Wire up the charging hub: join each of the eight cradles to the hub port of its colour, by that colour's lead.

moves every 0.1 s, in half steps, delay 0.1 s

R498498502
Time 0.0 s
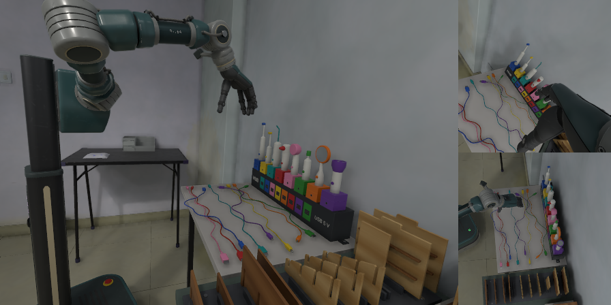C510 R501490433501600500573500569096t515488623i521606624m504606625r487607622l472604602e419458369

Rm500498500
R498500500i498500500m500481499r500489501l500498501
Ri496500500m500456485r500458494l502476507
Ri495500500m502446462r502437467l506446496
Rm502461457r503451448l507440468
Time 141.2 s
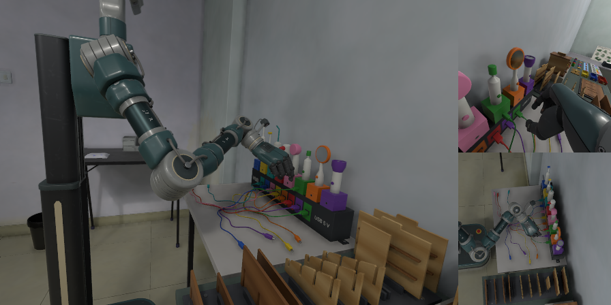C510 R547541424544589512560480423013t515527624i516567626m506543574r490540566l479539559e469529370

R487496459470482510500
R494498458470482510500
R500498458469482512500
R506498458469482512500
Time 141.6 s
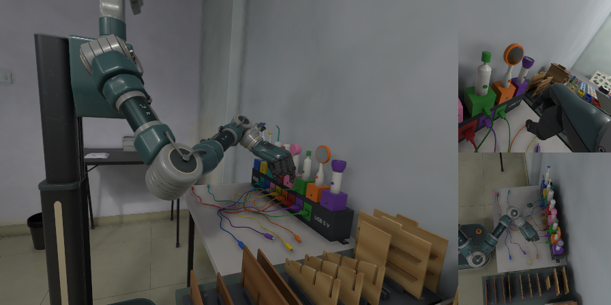C510 R546540414536593496572470438013t515527624i516567626m506543574r490540566l479539559e470524361

R510498459469482512500
R514502460471484514500e514466469
R519506464473484515500
R519518470472482517500
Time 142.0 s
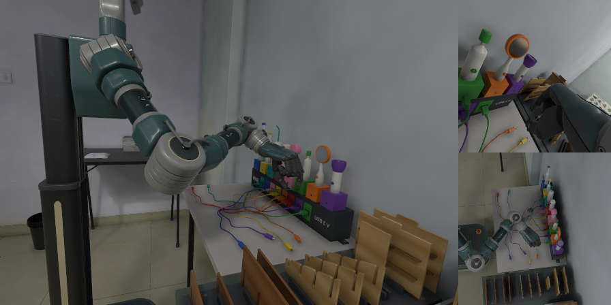C510 R549541405528594479582466455013t515527624i516567626m506543574r490540566l479539559e473518355

R515532479474482517500
R512542489474482517500
R510544495473482519500
R507546496475482520500
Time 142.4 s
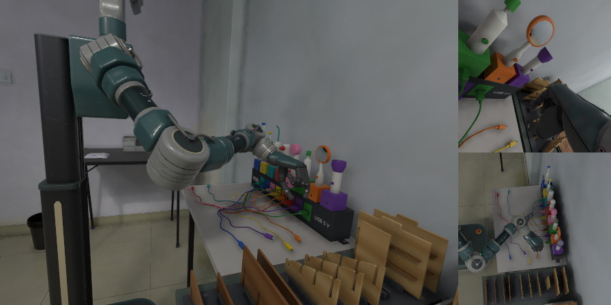C510 R552550401518591464592471474013t515527624i516567626m506543574r490540566l479539559e474516355

R505546497477482520500
R504546499477480520500
R504546501479480521500
R504548501479480521500
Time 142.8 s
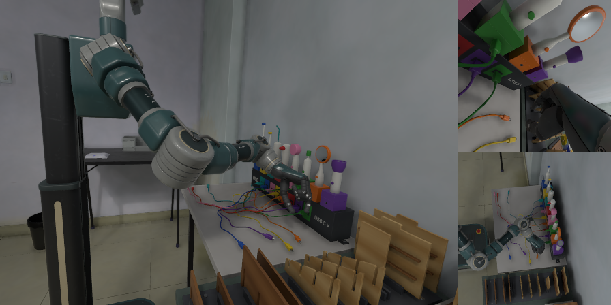C510 R554560400510586450598483491013t515527624i516567626m506543574r490540566l479539559e476516358

R501548502479480521500
R501542502482480518500e511498514
R501536502485482514500e510496509
R499530502491490510500
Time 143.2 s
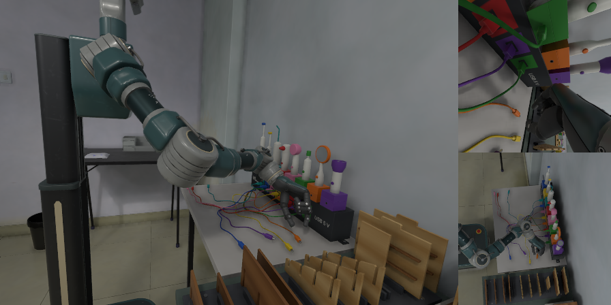C510 R555570400507579440600497507013t515527624i516567626m506543574r490540566l479539559e478516361

R499526502496496505500
R498516501499498502500
hold
hold
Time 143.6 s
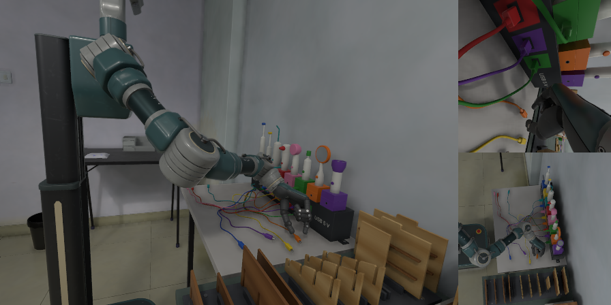C510 R555574400506579438600500509013t515527624i516567626m506543574r490540566l479539559e478517362

R498498501
hold
R499502502500496500500
R499506504500494500500
R498510501501494498500
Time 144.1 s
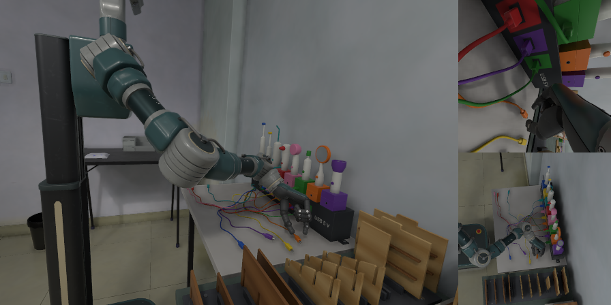C510 R555574400507579439599500511013t515527624i516567626m506543574r490540566l479539559e478517362

R498510501
R498510501
R497510503
R498510501
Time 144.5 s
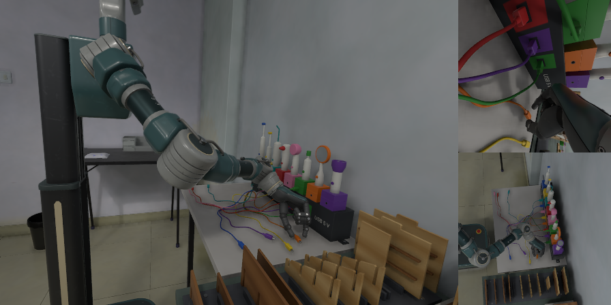C510 R555577401509579439599499513013t515527624i516567626m506543574r490540566l479539559e477518362

R498508499
R498508499
R498506501
R498506501
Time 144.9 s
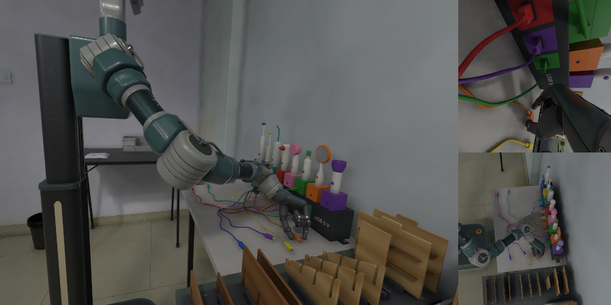C510 R555578401509579439599499513012t515527624i515567626m506543574r490540566l479539559e477519362

R498498501i499499500
hold
Ri500499499
hold
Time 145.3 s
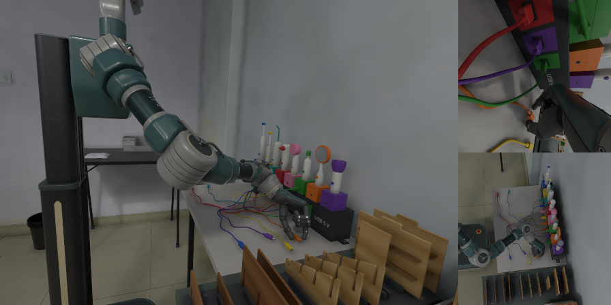C510 R555578401509579439599499513012t515527624i515566626m506543574r490540566l479539559e477519362

Rt500500501
Ri500501500
R496500501t500504500i500497500
R496502501499500502500t500506500
R496502501t501506500
Rt501505500i500497501
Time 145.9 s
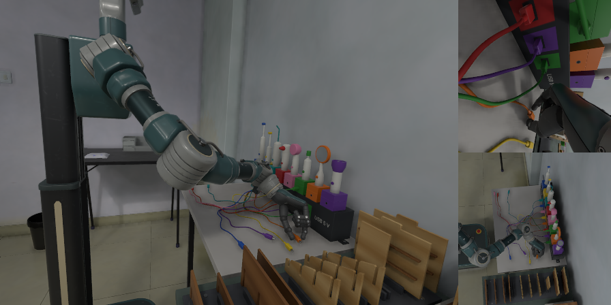C510 R555578401508579439599500513007t514531625i515564625m506543574r490540566l479539559e477519362

Rt501506500i501496501
Rt501506500i501495500
Rt500505500i501492500
Rt500505499i501492499
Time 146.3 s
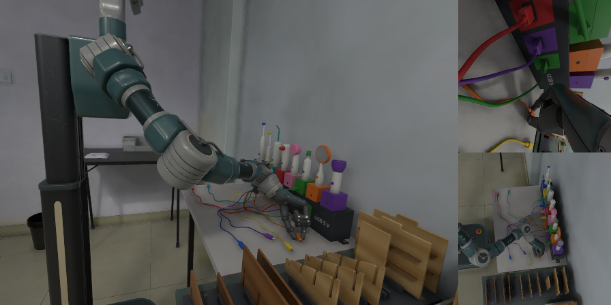C510 R555578401509579439599499513000t515537625i515562627m506543574r490540566l479539559e477519363

Rt500503499i501494498
Rt501508497i502491496m500500498r500500499l500500499
R494494500t501512496i502487495m500500497r500500497l501500497
R494476500t501512495m500500497
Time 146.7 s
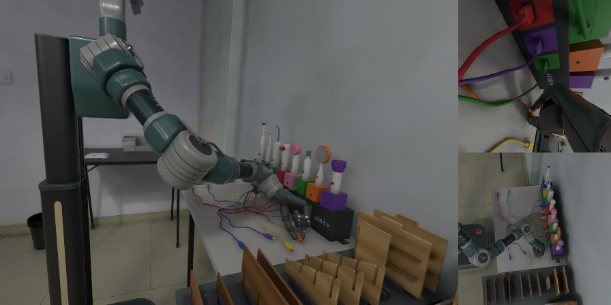C510 R554578401508579439599500513000t515538625i516560626m506543573r490540564l479539558e477519362

R496458501501492502500t501510497i502489497m500500497r500500497l501501497
R496454501500480506500t501507498i501493498m500500497r500500497
R494456500501472511500t501505498i501494498m500500497l500500498
R494454500501466511500t501506498m500500497r500501498l500501498
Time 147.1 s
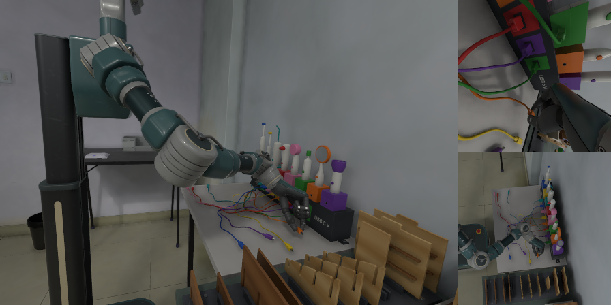C510 R554569401512579440597504526000t515538624i516560626m506544569r490540561l479540555e477514356

R494452500501464511500t501507498i501493498m500500497
R494452500498464512500t501506498i501494498
R492452500498462512500
R491454502498462512500
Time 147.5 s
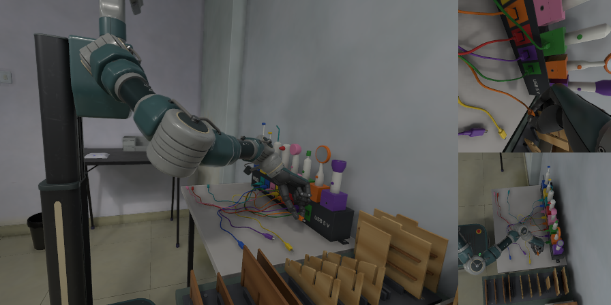C510 R553559401522580445585512551000t515538624i516560626m507544566r490541560l479541554e476505347

R491452502499464510500
R489452501498464508500
R487454500496462507500
R487452500496462507500
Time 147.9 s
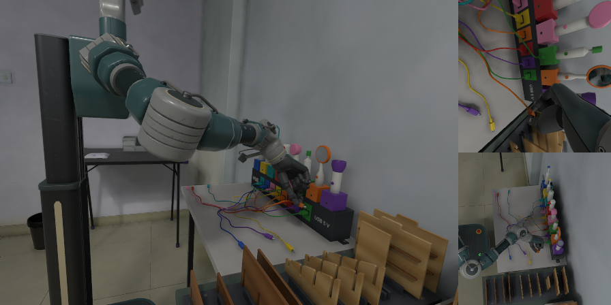C510 R552551401530581449569518570000t515538624i516560626m507544566r490541560l479541554e475499341

R482454503496462507500
R477456506496462505500
R471468512497462503500
R466484521498462501500
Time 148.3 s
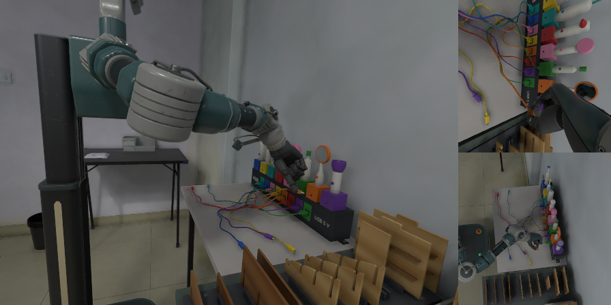C510 R548541402542580458542523588000t515538624i516560626m507544566r490541560l479541554e472489334

R476496532498462499500
R495500538498462499500
R513502539501462498500e515498513
R523506534501462498500
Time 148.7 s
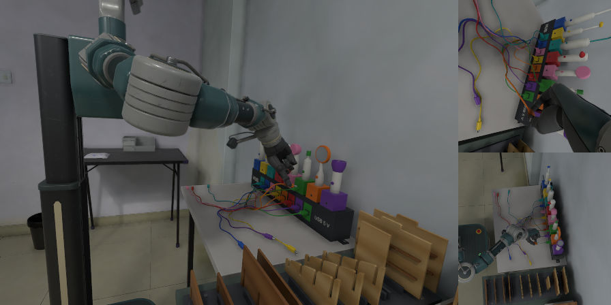C510 R547540410553580471515524596000t515538624i516560626m507544566r490541560l479541554e473489334

R527510529501462496500t501507498i501493498
R527516527504462495500t501509498i501492498r499501499
R527524521504460495500t501507498i501493498m500501499r499501498l500500499
R526530516504460495500t500506498
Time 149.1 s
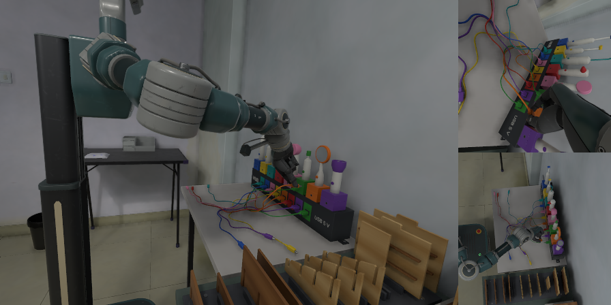C510 R554544417561578489488523597000t516538624i516560626m507544566r490542559l479541553e476490338

R524530511504464495500i501493498
R520528510503468497500m500500501r500500501l500500501
R517524507503478497500
R512522508502490499500
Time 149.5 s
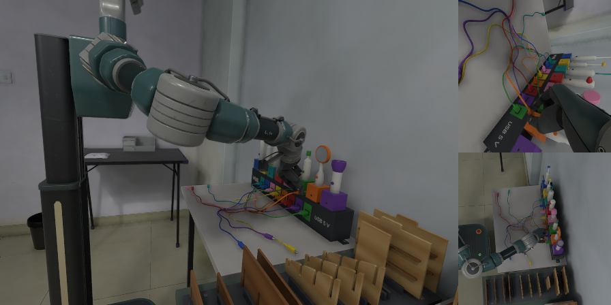C510 R559550419564577506467521592000t515538624i516560626m507545566r490542559l478541553e479494342

R507516506
hold
R499500502498500499500
hold
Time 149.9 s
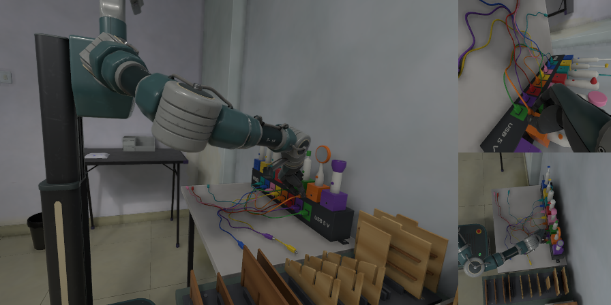C510 R560553420564577506466521592000t515538624i516560626m507545566r490542559l478541554e479496344

hold
R506498502500498500500t501508498i501491498
R514496502500496500500t501509497i501490497m500500499r500501499l501500499
R515496505m500500498r500501498l501500498
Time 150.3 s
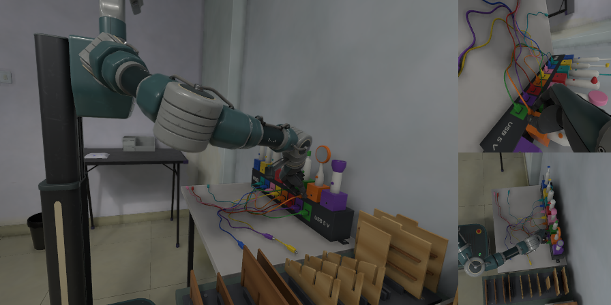C510 R562553420563577507464521591000t515538624i515560626m507545566r490542559l478541554e480496345

R511496505m500500497l500501498
R509496505r500501498
R507496504
hold
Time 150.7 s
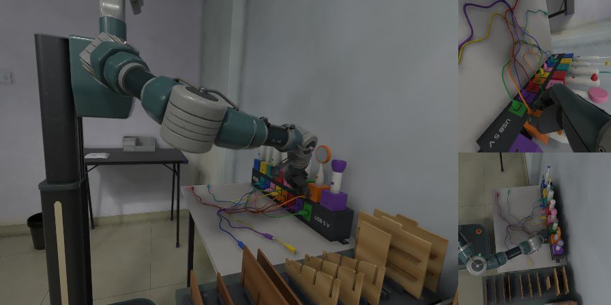C510 R564552421563577507464521591000t516538624i516560626m507545563r490543557l478542552e482497347

R501498502t500511497i502489497
Rt500513496i502487496
Rt500514495i502485495r500500499
R502498501t500515494i503483493
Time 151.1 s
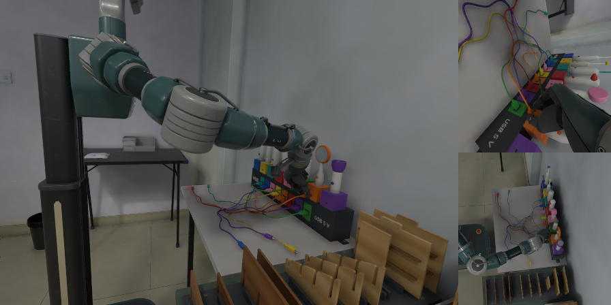C510 R565552421563577508464521591000t516539624i515560626m507545563r490543556l478542551e482497347

R502498501499500498500t501520492i504478491
R506498502500498494500t502527487i506471486
R508498500503498489500t502528487
R511498499507496485500i506471486
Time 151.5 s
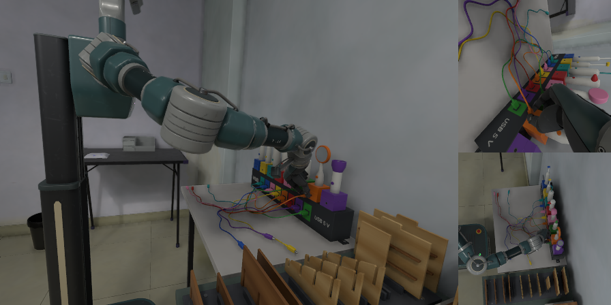C510 R565552421565576508463521591000t517540624i516559626m507545563r490543556l478542551e482497347

R513498498507494485500t501527487i506470486
R515496498505494485500
R520496498505494485500
R521496498507492485500
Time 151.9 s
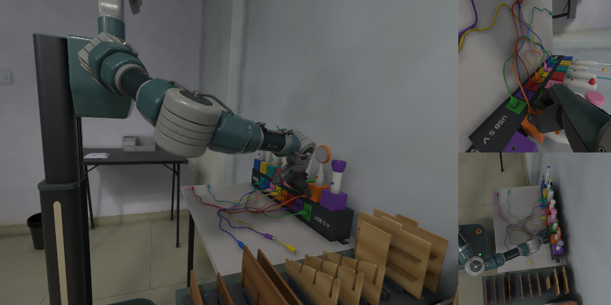C510 R567552421572568516461521589000t517540624i516560626m507545563r490543556l478542551e479499346

R518496495507492485500
R518494497
hold
hold
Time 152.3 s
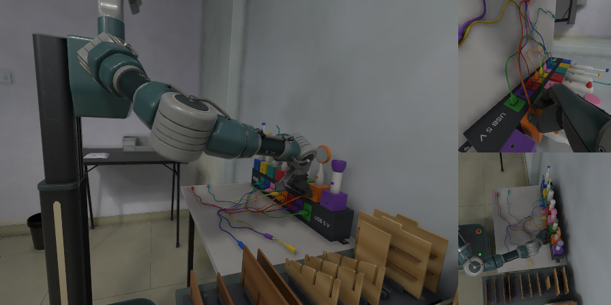C510 R567552421574564521457521588000t517541623i516561626m507545563r490543556l478542551e478500346

R521492500502500494500
R523492499
hold
R523494501
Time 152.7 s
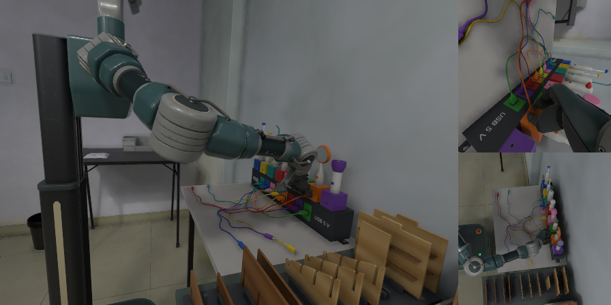C510 R567552421574564522456521588000t518542623i516561626m507545563r490543556l478542551e478501346

hold
hold
R505494504t500519492i504475490
R494494507t500507498i501491498
R492496506501502498500t499500500i499500500
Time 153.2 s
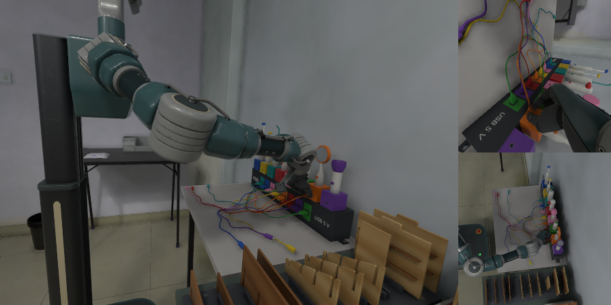C510 R567552421575563521457521588000t519540624i518561626m507545563r490543556l478542551e478500345

Rt499500499i498502500
Rt500500499i499502499
Rt499499499i499503499
Rt499495500i499505500m500500502r500499501l500499501
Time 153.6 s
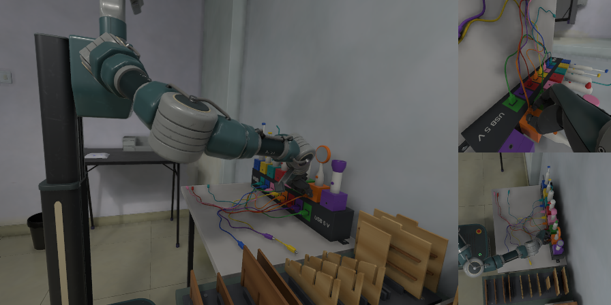C510 R567552422575563521458521588002t519537624i516563626m507545563r490543556l478542551e478500344

R495496503t497490500m500499505r500500503
R486488498500502500500t496489501i500502500m500499504r500499504l501499503e498486487
R476478491499506502500t497494500i500500499m500497505r500497504l501498506
R469470486496516505500t499499500i500499499m500500506r500498505
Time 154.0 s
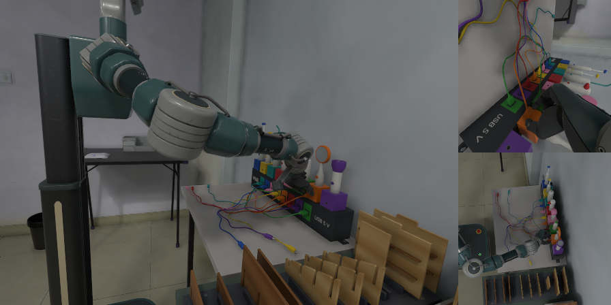C510 R564550421575563520459521589013t516527624i515567626m507543568r490541560l478540555e477497342

R464468487496524507500r500500504l500500503
R461466484498530508500m499502503r500501503l500500502
R461468478497534510500r500500502
R461470469497536511500m500500501
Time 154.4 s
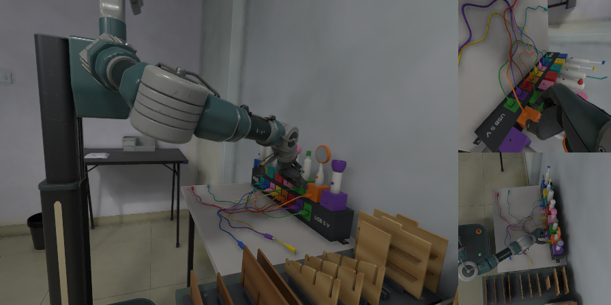C510 R558544417574567505475521594012t516528624i515567625m506543573r490541564l478539559e474492336

R465478462498536512500m500500501r500499501l501500501
R470488455501536511500r500500501
R475494451502536509500
R478498449502536507500
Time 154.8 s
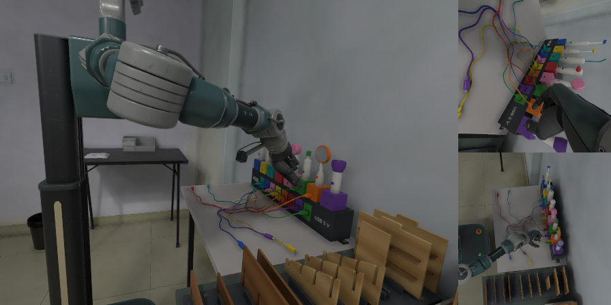C510 R550540406566573483502521598012t516528624i515567625m506543574r490540566l479539560e468485329

R480498448504538507500
R480500448505538506500
R480506448505536504500
R485522458506536502500
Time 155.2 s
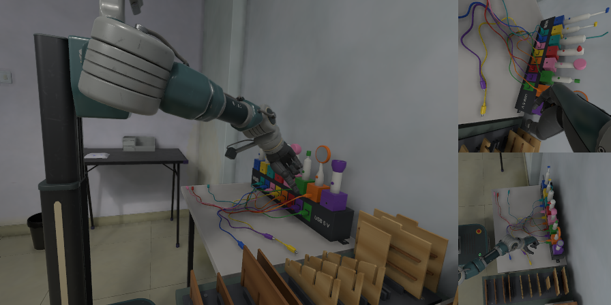C510 R546541393556576469528518594012t516528624i515567625m506543574r490540566l479539560e462481324

R492538470508536500500
R495552482509536498500
R497558489507536496500
R498558493506536493500
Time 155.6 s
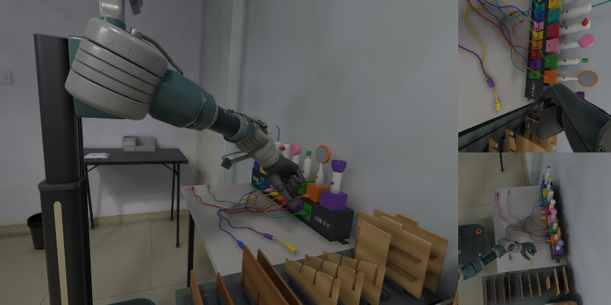C510 R545552388547578460553512584012t516528624i515567625m506543574r490540566l479539560e462485325

R499558498506536493500
R500558500509536492500
R502558501507534492500
R502552501505530491500
